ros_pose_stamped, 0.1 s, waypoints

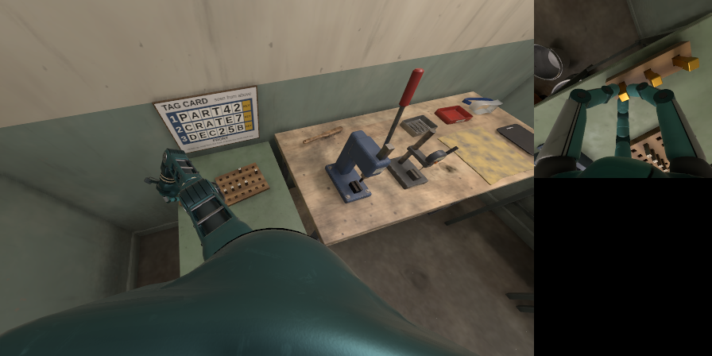R 418 447 56, 7 9 -99, 85 -53 1, 13, tips 0 -15 153, 13 7 152, -12 7 153. Base. Camera 99 9 789, 53 7 -84, 12 -99 0
pose: {position: {x: 0.4179, y: 0.4475, z: 0.0557}, orientation: {x: -0.873, y: -0.483, z: -0.054, w: 0.023}}
gripper: {position: 0.0127}
thumb: {thumb_x: 0.0000, thumb_y: -0.0152, thumb_z: 0.1526}
index: {index_x: 0.0127, index_y: 0.0074, index_z: 0.1521}
middle: {middle_x: -0.0122, middle_y: 0.0071, middle_z: 0.1526}
base: {forward: 0.0000, left: 0.0000, turn_left: 0.000}

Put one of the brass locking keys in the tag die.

pose: {position: {x: 0.4179, y: 0.4476, z: 0.0559}, orientation: {x: -0.873, y: -0.484, z: -0.056, w: 0.018}}
gripper: {position: 0.0003}
thumb: {thumb_x: 0.0000, thumb_y: -0.0061, thumb_z: 0.1482}
index: {index_x: 0.0023, index_y: 0.0017, index_z: 0.1466}
middle: {middle_x: -0.0009, middle_y: 0.0005, middle_z: 0.1459}
base: {forward: 0.0000, left: -0.0001, turn_left: 0.000}
